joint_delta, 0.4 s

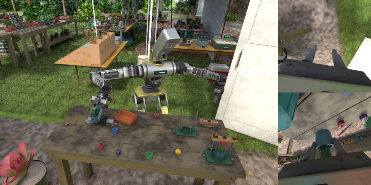R joints 118 98 -109 109 -122 79 -123, 408 -570 948, 44 -44 -78, 70 72 -1, 52. L joints -25 69 36 116 77 -106 52, 300 460 853, 0 0 -100, -63 78 0, 50. Torso joints 322. Base. Camera 1367 -601 1641, -83 28 -48, 30 95 3

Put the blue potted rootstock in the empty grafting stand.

R454412507624487562691498 L500499500499499501499500 B500500500
